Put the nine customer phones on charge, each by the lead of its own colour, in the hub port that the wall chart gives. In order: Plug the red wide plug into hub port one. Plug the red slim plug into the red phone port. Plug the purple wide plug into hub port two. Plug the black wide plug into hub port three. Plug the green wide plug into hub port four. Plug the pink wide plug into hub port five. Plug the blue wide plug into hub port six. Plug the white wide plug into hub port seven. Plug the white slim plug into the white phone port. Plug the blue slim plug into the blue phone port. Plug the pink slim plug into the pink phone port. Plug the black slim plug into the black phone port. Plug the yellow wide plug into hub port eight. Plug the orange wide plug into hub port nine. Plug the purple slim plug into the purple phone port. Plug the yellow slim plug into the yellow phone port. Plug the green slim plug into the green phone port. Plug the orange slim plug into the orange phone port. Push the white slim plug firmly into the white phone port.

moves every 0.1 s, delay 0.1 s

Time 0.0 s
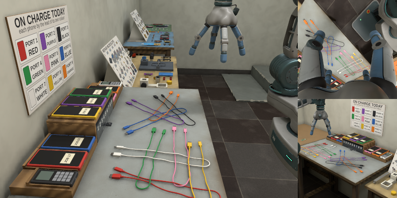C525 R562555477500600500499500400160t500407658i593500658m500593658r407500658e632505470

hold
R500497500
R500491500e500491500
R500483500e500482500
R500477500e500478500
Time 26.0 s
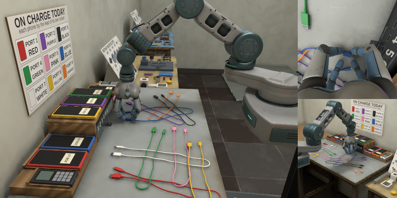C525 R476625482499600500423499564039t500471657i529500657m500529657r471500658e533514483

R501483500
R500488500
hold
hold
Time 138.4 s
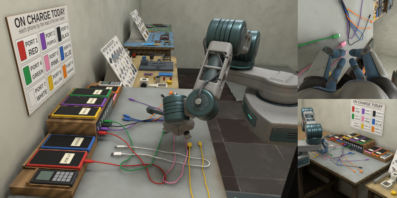C525 R528618450517563576587454519022t500480657i521500658m500521658r480500658e553532428

R492505519
R494504514
R496505509
R498506506
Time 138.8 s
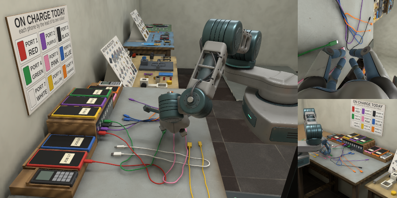C525 R525620457517563576587454519022t500480657i521500658m500521658r480500658e552533432

R499506502
R500506500
R500507500
R500507501t500505500i494500500m500494500r506500500
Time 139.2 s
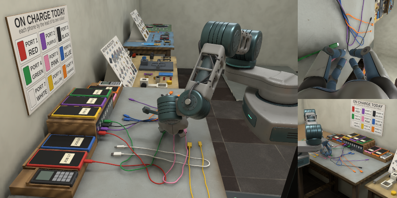C525 R525622459517563576587454519022t500480657i521500658m500521658r480500658e551535433

R500504500
R500502500t500505500m500494500
Rt500500499i494500499m500494499r507500499
R500502501i494500500m500494500r508500499
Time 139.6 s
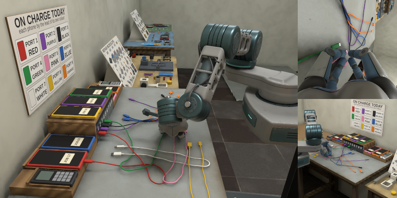C525 R525624459517563576587455519014t500482658i516500658m500516658r482500659e551536433

Rm500494500
Ri495500500m500495500r509500498
R500502501i494500499m500494499r510500498
Rt500504498i492500495m500491495r511500494
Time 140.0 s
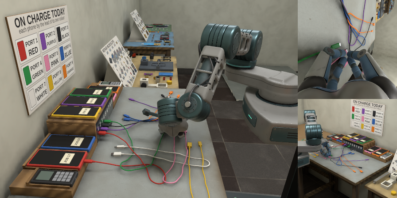C525 R525624458517563576587455519011t500481657i512500658m500511659r485500660e551536433

R500500501t500514493i478500486m500477485r523500485
R500497501t500522487i467500475m500466474r534500474
R500491501t500525484i464500471m500463470r538500469
R500486501t500521488i472500479m500470478r530500478
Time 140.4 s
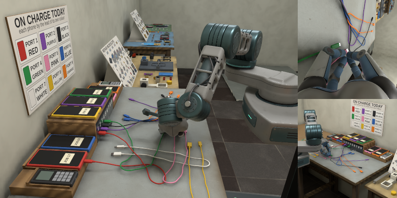C525 R525624459517563576587454519010t500480657i509500657m500509658r489500658e551536433

R500483500t500516492i480500487m500478486r521500486
R500483500t500513494i484500490m500482489r517500490
R500489500
hold
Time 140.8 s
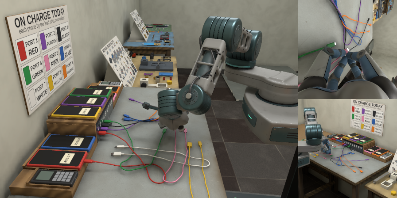C525 R525617459517563575587454519011t500480658i508500657m500510658r491500657e552531433

hold
hold
R495497501500495501500
R489494503499490502500
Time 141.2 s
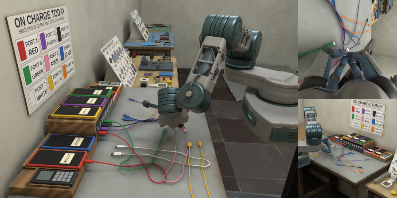C525 R525616459517563576587454519011t500480658i509500657m500510658r490500657e552530433

R484492504498486503500
R481491506498483503500
R479492507498482503500
R479493507498482503500t500514493i482500488m500479487r519500488
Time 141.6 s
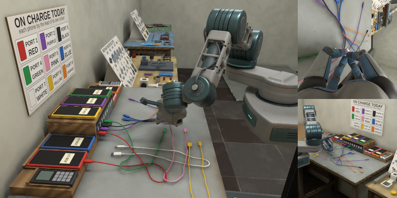C525 R518613460500565576583458537011t500480658i509500657m500510658r490500657e555525436

R479495506497482503500t500517491i478500485m500476484r523500485
R479496506497482503500t500519490i475500483m500472481r526500482
R478497506497482503500t500522488i472500480m500469478r529500479
R478498506497481502500t500524486i469500476m500466474r532500475
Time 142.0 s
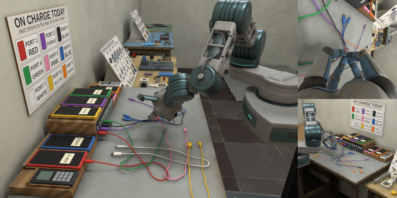C525 R508611463478567570572463559011t500480658i508500657m500510658r491500657e560520442

R479499507497481502500t500526484i466500473m500463471r535500472
R479500507496481502500
R479501507496482502500r534500473
R479501507496482501500
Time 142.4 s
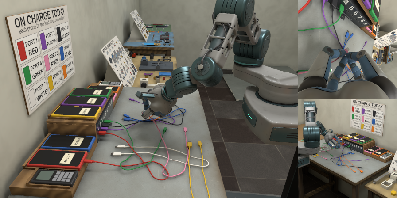C525 R498610466458569558554468578011t500480658i507500656m500509658r492500656e563515449

R478501507496481501500
R478502508496481501500
R479504508496482501500
R478504508495482500500
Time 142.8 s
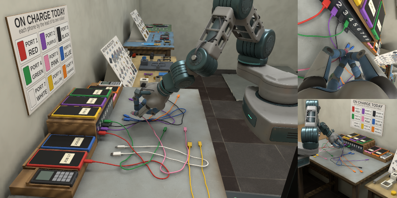C525 R488611468443571541531473591011t500480658i507500656m500510658r492500656e564511459

R478506508495481500500
R478507509496481500500
R479509508496482500500
R479509507496483500500
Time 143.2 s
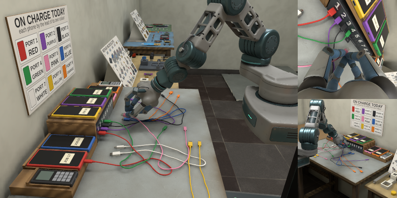C525 R479614471435573520505478597011t500480658i507500656m500510658r492500656e562510470

R482508507496486499500
R487506506497489499500
R493503503e499505512
R497501502499498500500t500524486i469500476m500466474r531500476
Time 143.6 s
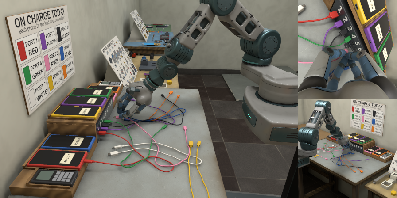C525 R471617472433574503485483597011t500480658i507500656m500510658r492500656e557511479

Rt500522488i472500480m500469478r528500480
R500500501t500517492i480500487m500477485r520500487
Rt500513494i485500491m500481489r516500491
hold
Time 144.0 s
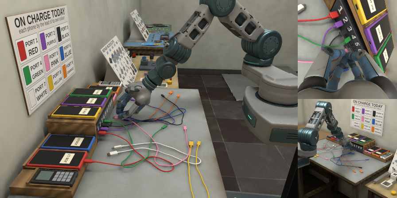C525 R471617473433574501483483597011t500480658i508500656m500510658r492500656e558512481

R499500500i484500490r516500490
R494502501496501501500
R489503502492501501500
R487503504490502501500t500515493i482500489m500479487r518500489
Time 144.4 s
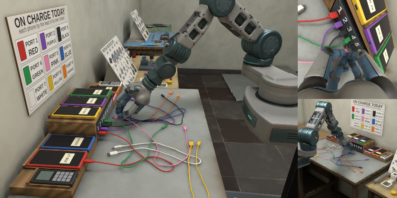C525 R470617473433574500484486598012t500480658i508500657m500510658r491500657e557513482

R488503504491502501500
R490501502494501501500t500513494i484500490m500481488r517500490
R494501500
R496500500
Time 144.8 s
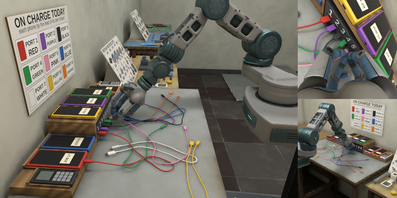C525 R465619474432573493486497599012t500480658i508500657m500510658r491500657e554515486

R498500500
R498500501
hold
R498500500t500515493i482500489m500479487r518500489
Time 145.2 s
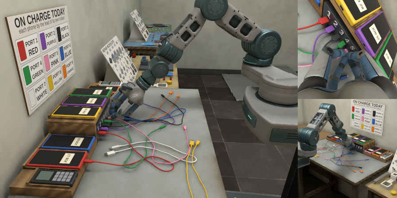C525 R463619474432572492486498599012t500480658i508500657m500510658r491500657e554516486

R497500500t500517491i478500486m500475484r522500486
Rt500520490i475500483m500472481r525500483
R497499500t500522487i472500479m500469477r528500479
R497499500t500524486i469500476m500466474r531500476
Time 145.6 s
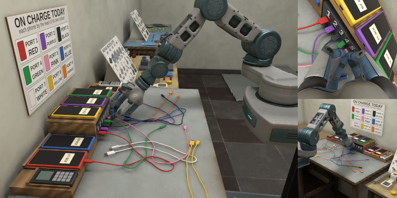C525 R463619474432573492486498599012t500480658i508500657m500510658r491500657e553516486

Rt500526484i467500473m500463471r534500473
hold
hold
R497499500
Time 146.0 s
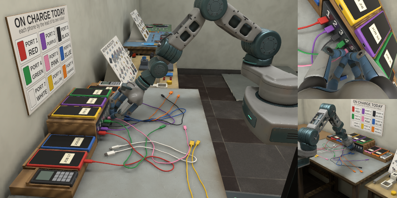C525 R463619474432573492486498599011t500480658i507500656m500510658r492500656e553516486

R496499500
hold
hold
R495499500
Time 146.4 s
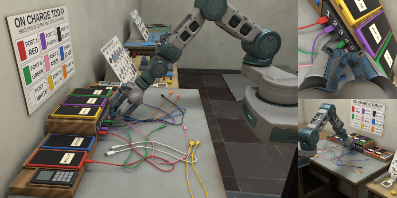C525 R463619474432573492486498599011t500480658i507500656m500510658r492500656e553516486

R494499500
R493499500
R492499500
hold
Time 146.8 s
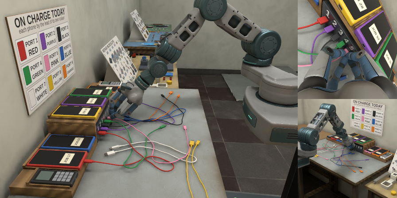C525 R463619474432573492486498599011t500480658i507500656m500510658r492500656e553516487

hold
hold
hold
R493499500
R492499500
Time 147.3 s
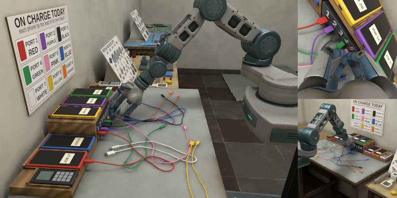C525 R462619474432573492486498599011t500480658i507500656m500510658r492500656e552516486

hold
R493499501
hold
hold
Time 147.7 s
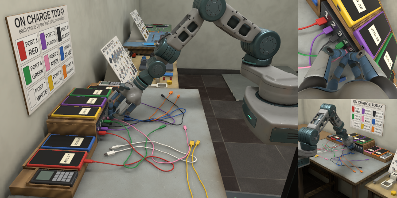C525 R461619474432573492486498599011t500480658i507500656m500510658r492500656e552517486

hold
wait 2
R498499500
R499499500
hold
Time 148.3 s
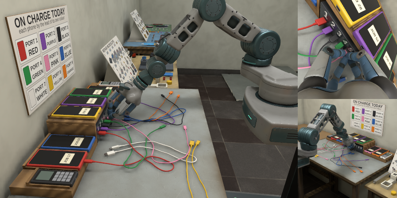C525 R461619474432573492486498599011t500480658i507500656m500510658r492500656e552517486

hold
R499499500500500502500t500524486i472500478m500467475r529500478
R499498499500500503500t500511493i490500490m500486488r510500490
R499497499500500504500t500496499i514500500m500510498r487500500
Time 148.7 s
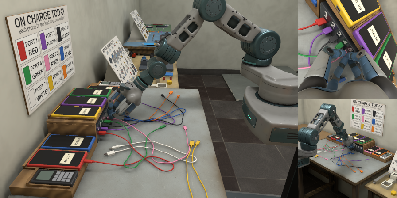C525 R461619474431572492486498599011t500480658i507500656m500510658r492500656e552517486

R499496499500500506500t500491500i522500502m500519500r479500502
R500495499501500507500t500490501r480500503
R502495497502500507500t500493501i515500503
R501495497506497505500i514500503
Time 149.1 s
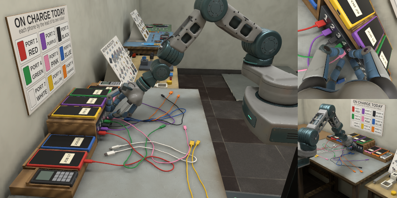C525 R461617474425566493486496599036t500471657i519500655m500526657r474500657e553517486

R502496497510494501500i514500503
R504497496514493499500i510500502
R505497495516492499500i509500502
R505498496517491499500
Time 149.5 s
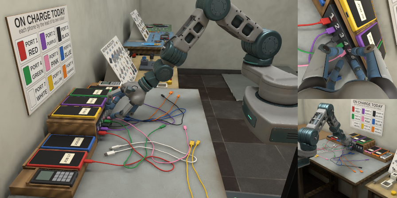C525 R463615472424565497478480595040t500470657i530500657m500529658r471500658e555516483

R505498496516491500500i505500502
R504499497511494500500i500500501
Ri497500500
Ri495500499
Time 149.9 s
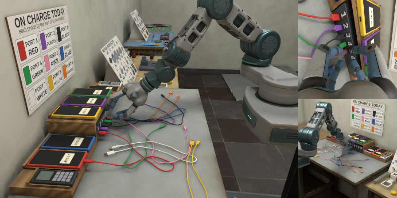C525 R464615471425566501468462587040t500470657i534500659m500529658r471500658e555514479

hold
R500500500501500500500
R502499499506496501500
R505499497512493501500
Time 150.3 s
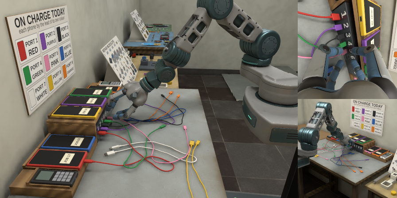C525 R464615471425566502468461586040t500470657i530500658m500529658r471500658e555514479

R505501497513492501500
R503503498510494502500e503505494
R501508500506497501500
R500511500t500505500i495500500m500495500r505500500
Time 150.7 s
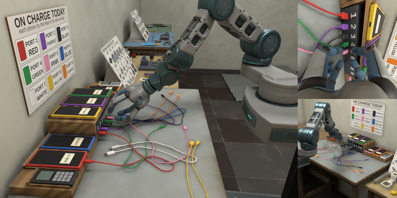C525 R466615471423564505461447575040t500470657i530500658m500529658r471500658e556515476

R498509499
R499503500t500505500i495500500m500495500r505500500
R500501501t500505500i495500500m500495500r505500500
Rt500505500i495500500m500495500r505500500
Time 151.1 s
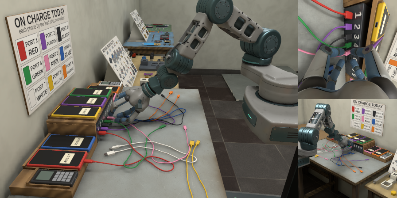C525 R466618471423564505460446574030t500475657i525500658m500525658r475500658e554517475

R500501500t500505500i495500500m500495500r505500500
R501501499t500505500i495500500m500495500r505500500
Rt500505500i495500500m500495500r505500500
R500501500t500505500i495500500m500495500r505500500
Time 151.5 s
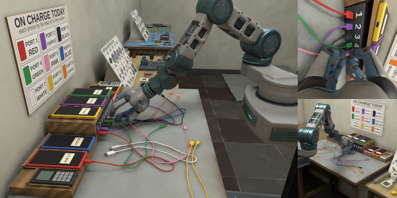C525 R466619470423564505460446574019t500481658i519500658m500519658r481500658e554518475

R499501501t500505500i494500500m500495500r505500500
Rt500506500i494500500m500495500r505500500
R499500500t500506500i494500500m500495500r505500500
R499500500t500506500i494500500m500494500r505500500
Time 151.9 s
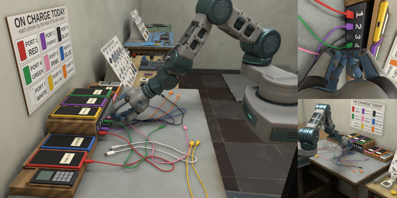C525 R466619471423564505460446574007t500487658i513500658m500513658r486500658e554518475

R498500500t500501499i494500499m500494499r501500499
Ri493500499m500493499r501500499
R497499500i492500499m500492499
R497500501i492500498
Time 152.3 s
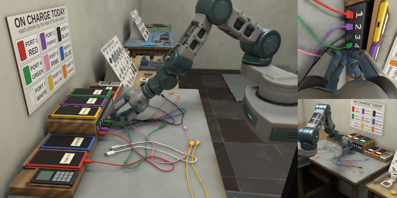C525 R465619471423564505460446574004t500487658i511500659m500511659r486500658e554518475

R498500501i491500498m500491498
Rt500505498i490500494m500491494r506500497
Rt500507497i486500492m500487492r510500495
R499500500
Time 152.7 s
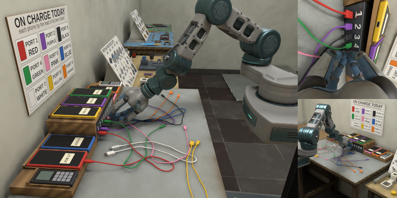C525 R465619471423564505460446574003t500488658i510500660m500510660r487500658e553518475

Ri487500493
hold
R498499501
R495499501
R494500501
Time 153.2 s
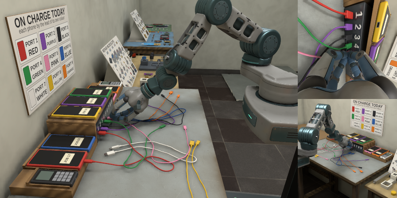C525 R465619470423564505460446574002t500489657i510500660m500510659r489500657e553518475

R493499502
R492499502
R492498501
R492497501
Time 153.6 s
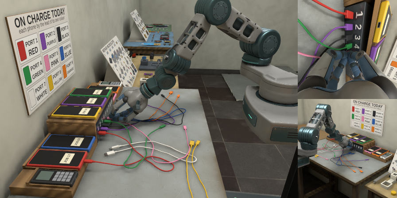C525 R464620470424565505459447574003t500488658i510500660m500510659r488500657e553518475

R492496502500500502500
R491496502
hold
hold
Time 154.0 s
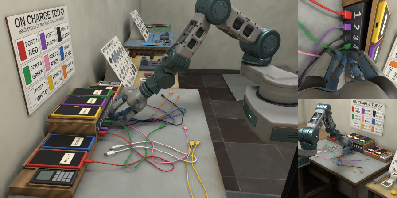C525 R463619470424565505459447574003t500488658i510500660m500510659r488500657e553518476

hold
R500500501500500501500
R500499501
R500498501500501501500t500502498i493500495m500493495r504500498
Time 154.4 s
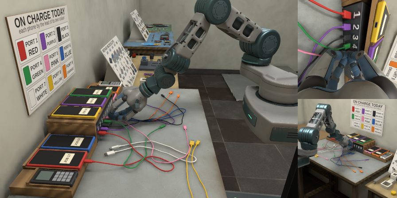C525 R463618471424564504459446574002t500489658i510500660m500510659r489500657e553518476

R501496500t500496499i503500497m500503497r497500499
R503493500t500492500i509500498m500509498r492500500
R506490499i509500499m500509499r492500501
R509484499r494500501
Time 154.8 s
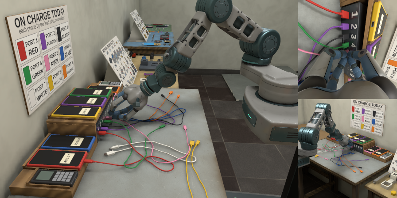C525 R464616471423564505460446574012t500483657i514500658m500515657r485500657e554517476

R510481500i504500500
R507486500
hold
hold
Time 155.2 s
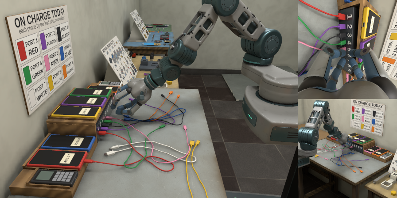C525 R468610471423564505460446574020t500480658i520500658m500520658r480500658e559511476

hold
R503496505500504497500t500498500i501500500m500502500r498500500
R506492509500508494500
R508492513499511492500
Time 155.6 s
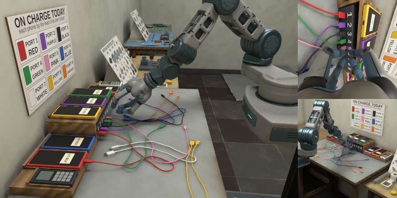C525 R468609472425566508462447576022t500480658i520500658m500521658r480500658e559510476

R509494516498513490500
R510498518498514489500
R511503518497515489500
R510506518497515489500
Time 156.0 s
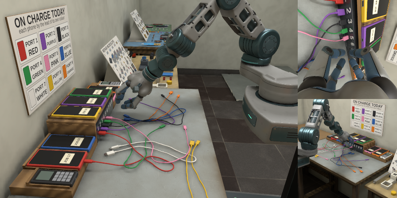C525 R473608479438576519470455584024t500478658i521500658m500522658r478500658e561506477

R510509518496515489500
R510515517495514490500
R510518517495514491500
R508518515496511492500
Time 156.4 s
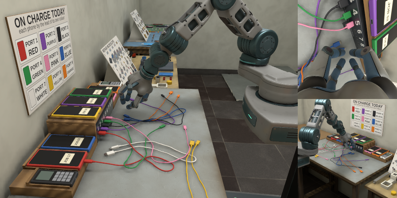C525 R478613487455586525483464592024t500478658i521500658m500522658r478500658e558507479

R506516510497508494500
R503509505498505497500
R501503502
hold
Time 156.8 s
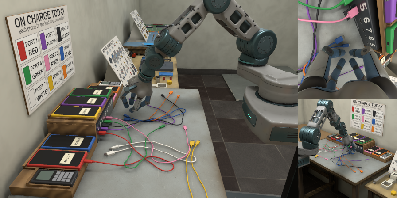C525 R480618491464590526491469595024t500478658i521500658m500522658r478500658e553509480

hold
R489504500500501500500
R478507499500502500500
R478509498501502499500e483516495
R485507499e490512497
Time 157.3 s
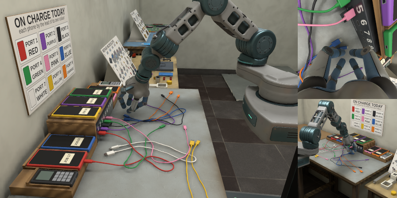C525 R476620491465590526492469595024t500478658i521500658m500522658r478500658e549512480

R492506500500501501500
R495506500
R498507499
R500506500500500500500
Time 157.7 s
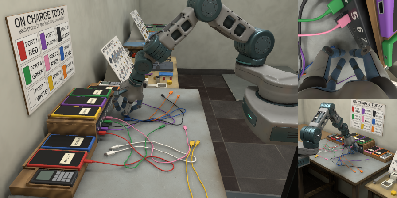C525 R471623491466590527494469595024t500478658i521500658m500522658r478500658e546516479

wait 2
R500500500
hold
Rt500505500i494500500m500494500r505500500
hold
